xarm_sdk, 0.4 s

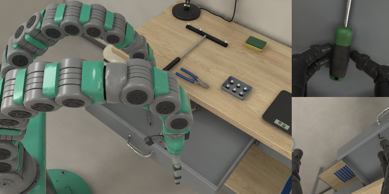R 586 -366 365, 0 0 -100, -4 100 0, 126, tips 0 -75 146, 12 74 147, -12 74 147. L 624 171 19, -1 12 -99, -100 -3 0, 30, tips 0 25 146, 12 -21 147, -12 -25 147. Camera 395 -847 1236, 14 64 -75, 98 -20 2
right.set_servo_cartesian([585.5, -366.3, 364.6, 180.0, 0.0, -177.8])
right.set_gripper_position(850)
right.move_thumb(0.0, -74.9, 145.6)
right.move_index(11.5, 73.6, 146.7)
right.move_middle(-11.5, 73.6, 146.7)
left.set_servo_cartesian([623.8, 171.0, 19.1, 179.9, 7.0, -88.2])
left.set_gripper_position(205)
left.move_thumb(0.0, 25.0, 145.9)
left.move_index(11.5, -20.6, 147.2)
left.move_middle(-11.5, -24.6, 146.9)

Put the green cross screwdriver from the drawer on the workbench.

right.set_servo_cartesian([585.6, -366.4, 364.6, 180.0, 0.0, -177.8])
left.set_servo_cartesian([623.6, 171.0, 18.5, 179.8, 7.0, -88.2])
left.set_gripper_position(72)
left.move_thumb(0.0, -2.3, 134.3)
left.move_index(11.5, 0.2, 139.2)
left.move_middle(-11.5, -3.8, 140.2)
